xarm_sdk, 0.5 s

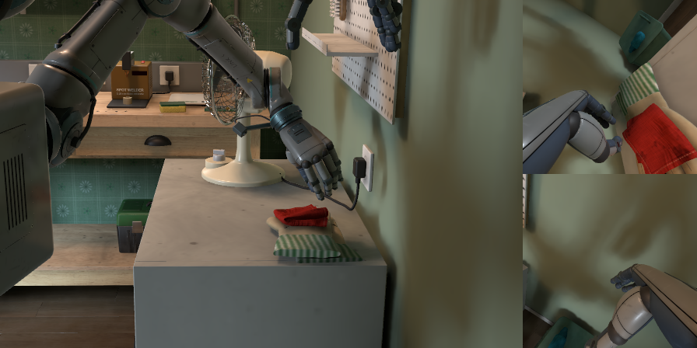R 505 145 425, 0 0 -100, 97 25 0, 93, tips 15 -10 122, 21 103 119, 4 105 123, -13 105 119, -28 101 98. L 426 605 97, 33 28 -90, -57 82 5, 23, tips 15 -30 122, 21 -67 123, 4 -69 123, -13 -65 119, -27 -70 108. Camera 592 -723 501, -20 94 -27, 98 21 2
right.set_servo_cartesian([504.8, 145.3, 424.6, 180.0, 0.0, 104.5])
right.set_gripper_position(850)
right.move_thumb(14.8, -9.7, 122.0)
right.move_index(21.3, 103.4, 119.1)
right.move_middle(3.9, 105.1, 122.9)
right.move_ring(-12.6, 105.4, 119.5)
right.move_little(-28.4, 101.5, 98.4)
left.set_servo_cartesian([425.7, 604.6, 96.9, 177.0, 25.4, -146.4])
left.set_gripper_position(209)
left.move_thumb(15.2, -29.9, 122.1)
left.move_index(20.7, -66.5, 123.3)
left.move_middle(4.1, -68.9, 122.9)
left.move_ring(-12.9, -65.1, 119.1)
left.move_little(-27.3, -70.4, 107.7)

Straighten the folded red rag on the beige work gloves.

right.set_servo_cartesian([504.3, 145.0, 424.8, 179.9, 0.0, 104.5])
left.set_servo_cartesian([416.3, 594.8, 78.5, 166.5, 35.8, -149.2])
left.set_gripper_position(156)
left.move_thumb(14.8, -31.3, 121.6)
left.move_index(20.7, -62.9, 122.8)
left.move_middle(4.1, -63.8, 123.0)
left.move_ring(-12.9, -63.2, 119.2)
left.move_little(-27.4, -65.5, 107.7)
